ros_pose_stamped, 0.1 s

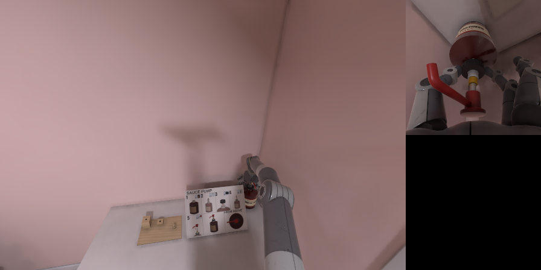R 862 -217 187, 25 -12 -96, 47 88 1, 45, tips 0 -36 176, 30 94 176, 0 33 179, -30 99 175. Base. Camera 33 156 979, 92 0 -39, 0 -100 0
pose: {position: {x: 0.8619, y: -0.2174, z: 0.1867}, orientation: {x: 0.238, y: 0.961, z: -0.030, w: 0.139}}
gripper: {position: 0.0453}
thumb: {thumb_x: 0.0000, thumb_y: -0.0360, thumb_z: 0.1758}
index: {index_x: 0.0303, index_y: 0.0941, index_z: 0.1762}
middle: {middle_x: 0.0000, middle_y: 0.0326, middle_z: 0.1786}
ring: {ring_x: -0.0303, ring_y: 0.0989, ring_z: 0.1747}
base: {forward: 0.0000, left: 0.0000, turn_left: 0.000}

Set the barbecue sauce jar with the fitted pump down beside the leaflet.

pose: {position: {x: 0.8610, y: -0.2154, z: 0.1885}, orientation: {x: 0.238, y: 0.961, z: -0.032, w: 0.138}}
gripper: {position: 0.0490}
thumb: {thumb_x: 0.0000, thumb_y: -0.0380, thumb_z: 0.1758}
index: {index_x: 0.0303, index_y: 0.0942, index_z: 0.1761}
middle: {middle_x: 0.0000, middle_y: 0.0356, middle_z: 0.1786}
ring: {ring_x: -0.0303, ring_y: 0.1002, ring_z: 0.1748}
